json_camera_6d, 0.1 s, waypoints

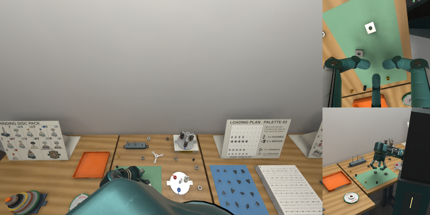R -154 428 689, 0 69 73, -74 49 -46, 29, tips 0 -23 137, 20 12 137, -20 11 137. Base. Head 50 46. Camera 1729, 0 -69 -72
{"arm": {"position": [-0.154, 0.428, 0.689], "rotation": [0.668, 0.537, -0.514, -0.744, 0.487, -0.458], "gripper": 0.029, "thumb": [0.000, -0.023, 0.137], "index": [0.020, 0.012, 0.137], "middle": [-0.020, 0.011, 0.137]}, "base": [0.000, 0.000, 0.000], "head": [0.868, 0.803]}

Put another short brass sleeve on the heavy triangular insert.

{"arm": {"position": [-0.205, 0.443, 0.698], "rotation": [0.707, 0.510, -0.490, -0.707, 0.509, -0.490], "gripper": 0.029, "thumb": [0.000, -0.023, 0.137], "index": [0.020, 0.012, 0.137], "middle": [-0.020, 0.011, 0.137]}, "base": [0.000, 0.000, 0.000], "head": [0.853, 0.807]}
